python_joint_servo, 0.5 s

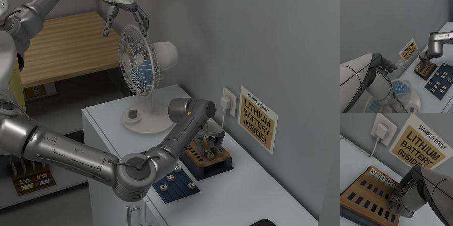R joints 62 31 -51 79 -136 68 -142, 718 -22 872, 0 0 -100, 96 28 1, 12, tips 15 30 134, 18 66 134, 7 49 68, -11 47 60. L joints 103 69 -52 119 -89 101 -107, 465 144 1248, 0 0 -100, -100 0 0, 104, tips 9 10 133, 25 -112 135, 6 -113 135, -11 -113 131. Torso joints 699. Base. Camera 355 -1420 1990, 13 82 -56, 99 -16 1
right.servo_j([1.085, 0.545, -0.899, 1.378, -2.374, 1.184, -2.471])
right.gripper.move(0.012)
right.move_thumb(0.015, 0.030, 0.134)
right.move_index(0.018, 0.066, 0.134)
right.move_middle(0.007, 0.049, 0.068)
right.move_ring(-0.011, 0.047, 0.060)
left.servo_j([1.790, 1.196, -0.903, 2.073, -1.562, 1.757, -1.862])
left.gripper.move(0.104)
left.move_thumb(0.009, 0.010, 0.133)
left.move_index(0.025, -0.112, 0.135)
left.move_middle(0.006, -0.113, 0.135)
left.move_ring(-0.011, -0.113, 0.131)
torso.move(0.699)
base.move(0.000, 0.000, 0.000)

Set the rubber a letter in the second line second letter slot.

right.servo_j([1.095, 0.567, -0.897, 1.427, -2.362, 1.216, -2.449])
right.gripper.move(0.015)
right.move_thumb(0.015, 0.029, 0.134)
right.move_index(0.017, 0.071, 0.136)
right.move_middle(0.007, 0.048, 0.070)
right.move_ring(-0.011, 0.046, 0.062)
left.servo_j([1.791, 1.196, -0.903, 2.074, -1.561, 1.758, -1.860])
